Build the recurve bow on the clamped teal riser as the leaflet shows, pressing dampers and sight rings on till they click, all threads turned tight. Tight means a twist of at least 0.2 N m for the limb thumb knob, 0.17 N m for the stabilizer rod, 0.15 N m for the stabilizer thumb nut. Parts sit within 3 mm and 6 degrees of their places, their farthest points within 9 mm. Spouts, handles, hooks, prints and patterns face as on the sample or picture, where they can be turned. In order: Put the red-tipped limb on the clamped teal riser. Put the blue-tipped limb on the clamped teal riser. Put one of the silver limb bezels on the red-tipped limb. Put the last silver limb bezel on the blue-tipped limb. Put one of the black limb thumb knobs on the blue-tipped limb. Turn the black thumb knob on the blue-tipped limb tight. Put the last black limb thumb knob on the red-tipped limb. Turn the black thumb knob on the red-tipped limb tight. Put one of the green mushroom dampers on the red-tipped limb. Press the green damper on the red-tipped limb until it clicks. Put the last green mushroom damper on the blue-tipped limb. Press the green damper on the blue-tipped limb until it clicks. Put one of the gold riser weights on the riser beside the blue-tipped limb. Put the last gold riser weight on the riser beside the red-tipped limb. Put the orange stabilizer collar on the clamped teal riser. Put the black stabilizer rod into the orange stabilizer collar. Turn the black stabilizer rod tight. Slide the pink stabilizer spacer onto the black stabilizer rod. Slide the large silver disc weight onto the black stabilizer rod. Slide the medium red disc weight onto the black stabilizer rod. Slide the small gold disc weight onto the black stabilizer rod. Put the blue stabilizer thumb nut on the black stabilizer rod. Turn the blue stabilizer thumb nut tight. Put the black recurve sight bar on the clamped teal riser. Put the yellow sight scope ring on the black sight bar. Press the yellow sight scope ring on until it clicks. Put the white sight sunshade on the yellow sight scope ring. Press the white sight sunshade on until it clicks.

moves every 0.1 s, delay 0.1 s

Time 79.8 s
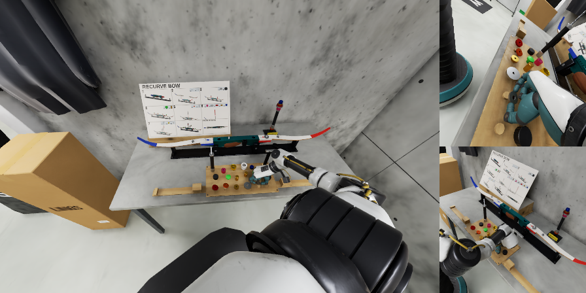C547 R553690354498600490401498510016t517526607i517568608m506544574r490540566l479539560e592600293 E466547

Rt500500498i501498498m500500499r500500498l500500499
Rt500504498i501496498m501500497r500500497l501500497
R499497500i501495498r500500497
R499494500t500505499i500494498m500500497r500500497l501500497
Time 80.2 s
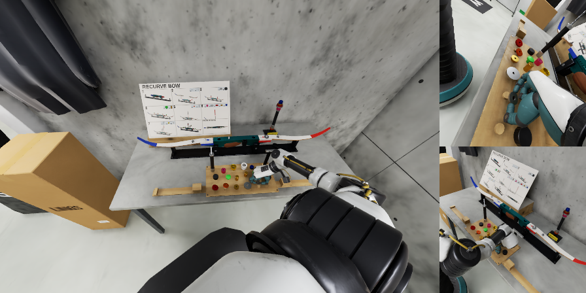C547 R553690354498600490401499510016t517525605i518566607m506544573r490540565l479539558e592600293 E466547

R499491500t500505499i500493498m500500497r500500497
R499488499m500500497r500500497l500500498
R499488499i501494498m500500497r500500497l500500498
R499489499t501505498m500500497l500500498
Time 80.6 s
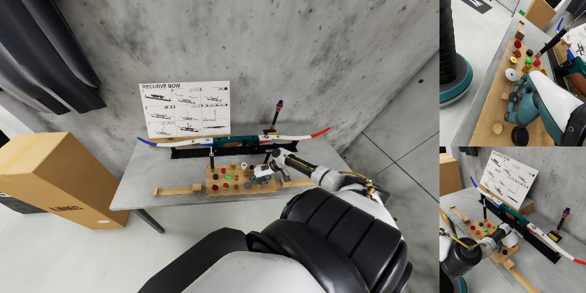C547 R553686354498600490401499510014t517526607i518565607m506544568r490540560l479540555e595595294 E466547

R499492499m500500497r500501497l500501498
hold
Rm500500497l500501498
Rt499505497m500501498r499501499
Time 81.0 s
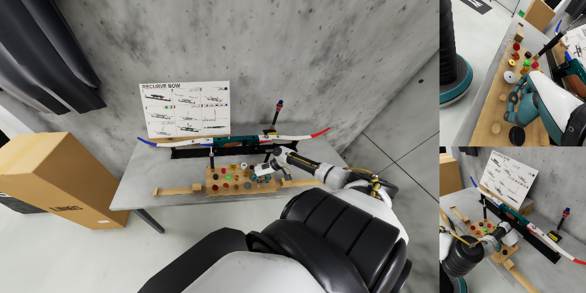C547 R553684354498600490401499510013t518526607i518565607m506544565r491541557l479541553e596593295 E466547

hold
hold
Ri501494498r500502499l500501499
R499498501
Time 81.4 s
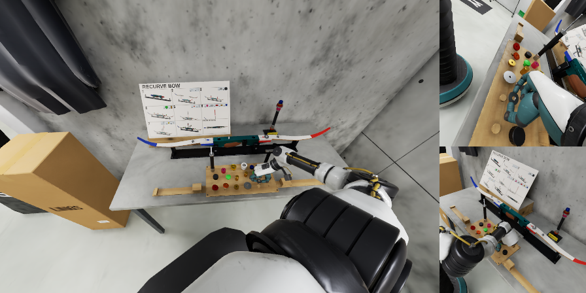C547 R553684354498600490401499510014t517527607i517566607m506545563r490542557l478541551e596593295 E466547

hold
hold
hold
R495496502
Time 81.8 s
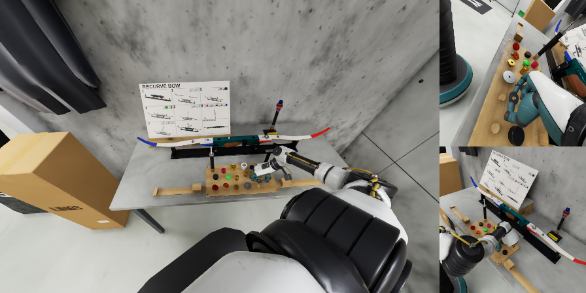C547 R553684355498600490401498510014t517527607i517566607m506545563r490543556l478542551e596594295 E466547

R490493506501502499500
R481487513502504499500
R473482518503505498500
R464478524504506498500
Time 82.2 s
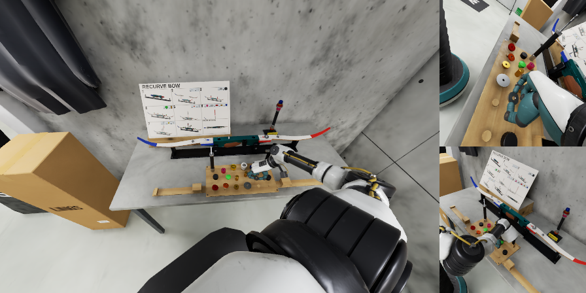C547 R548681358498600492401499514014t517527607i517566607m506545563r490543556l478542551e595594295 E466547

R459476528504507498500
R456475531504508498500
R456475531505508498500
R456477532505508498500
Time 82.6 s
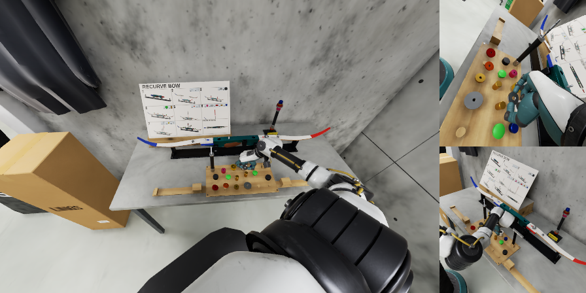C547 R532672370501600498403501524014t517527607i517566607m506545563r490543556l478542551e588602297 E466547

R457477532505507498500
R456478532505507498500
R456478532505508497500
R457479532505508497500
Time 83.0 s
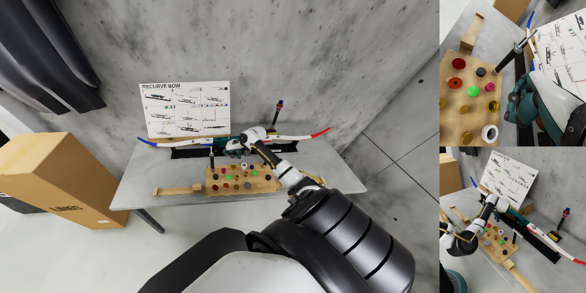C547 R514663384503600504406502534014t517527607i517566607m506545563r490543556l478542551e570614302 E466547

R456479533505508497500
R456481533505508498500
R456483534505508498500
R457486534505508497500
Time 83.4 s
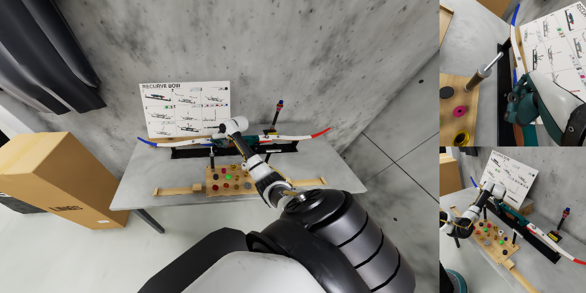C547 R497655398507599509411502545014t517527607i517566607m506545563r490543556l478542551e544618310 E466547

R457490534505508497500
R460497530505508497500
R468503525505507498500
R481508515
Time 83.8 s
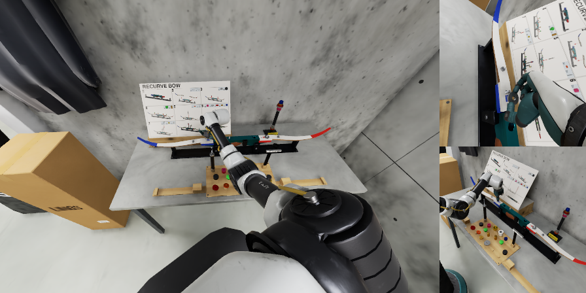C547 R479653413513598514417503556014t517527607i517566607m506545563r490543556l478542551e517609319 E466547

R492510506502502499500
R499508500
hold
R501499499501500500500
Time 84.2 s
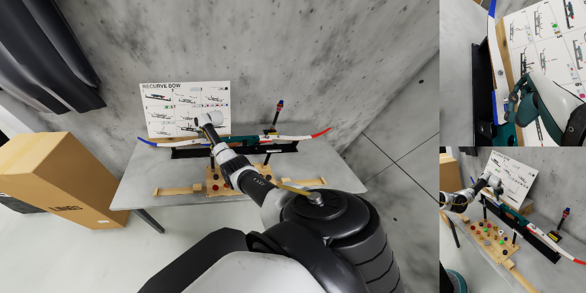C547 R477656415514598515418503557014t517527607i517566607m506545563r490543556l478542551e513606320 E466547

hold
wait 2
R501498498
hold
R501498498
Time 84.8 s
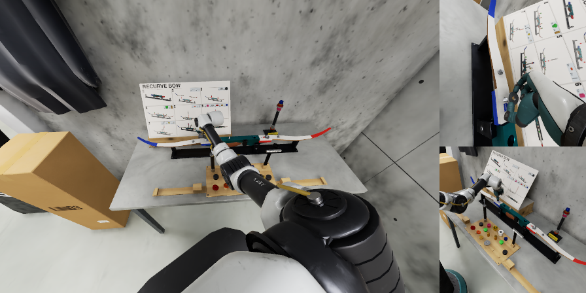C547 R477656415514598516418502557014t517527607i517566607m506545563r490543556l478542551e514607319 E466547

hold
hold
hold
R500499498497500500500
R499501498494500501500
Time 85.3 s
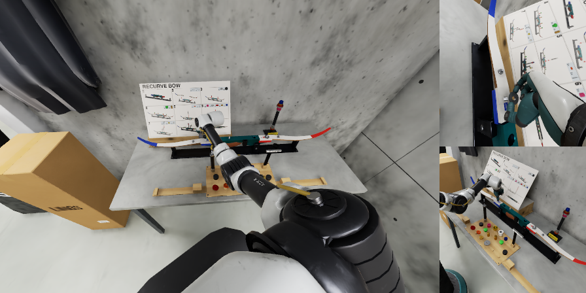C547 R477656415514598515418503557014t517527607i517566607m506545563r490543556l478542551e514606320 E466547

R499502498492500501500
R500504497492500500500
R500504497495500500500
R500504498498500500500
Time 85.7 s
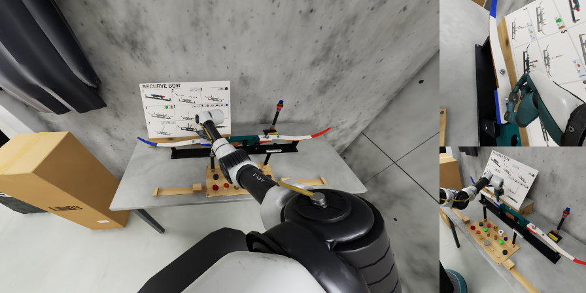C547 R477658414513599506418508556014t517527607i517566607m506545563r490543556l478542551e512602323 E466547

R500505498
R500506497
R500506497
hold
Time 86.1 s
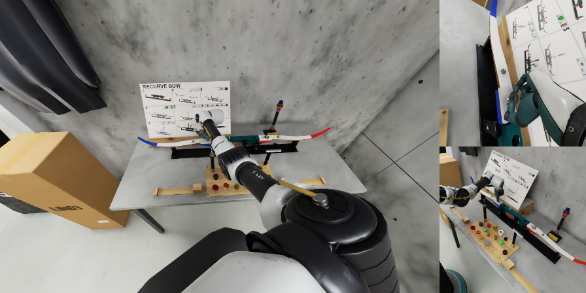C547 R477659415513599504418508556013t517528605i517566607m506545563r490543556l478542551e511600325 E466547

R500503498
hold
hold
R500499498
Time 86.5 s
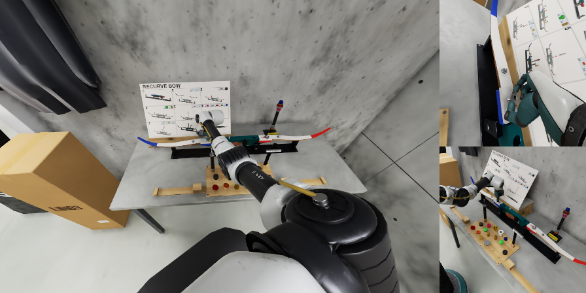C547 R477660415513599504418508556013t517528605i517566607m506545563r490543556l478542551e511600325 E466547

R500495498
R500492498
R500490498t499502499i501494498
R500491498t499500499i501496499l500500501
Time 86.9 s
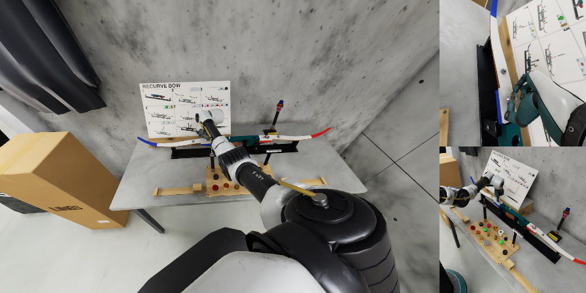C547 R477658414513599504418509556013t517528606i517567608m506545563r490543556l478542551e512600324 E466547

Rm500500502r500499501l501499502
Rr500499502
Rm500499503r500499502l501499502
Rt500501500r500500502
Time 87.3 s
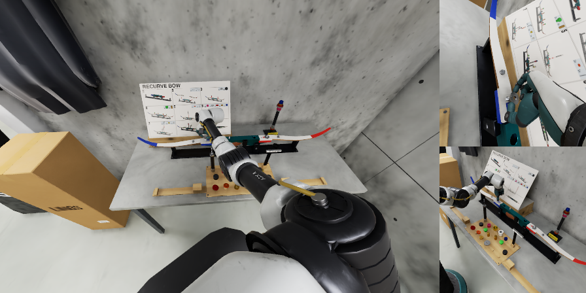C547 R477657414513599504418509556014t516527605i518567608m506545565r490542558l479541552e512601324 E466547

R500499498501500502500
R500501498502500504500
R500504497502500505500
R500505498502500503500
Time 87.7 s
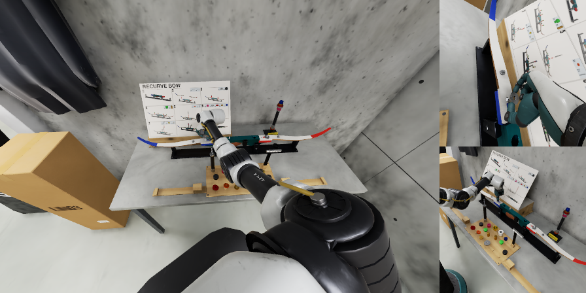C547 R477658414510599505418505556014t517527606i518567608m506544566r490542559l479541553e513602323 E466547

R500505498
R500505498
R500504498i500496499
Ri500495499
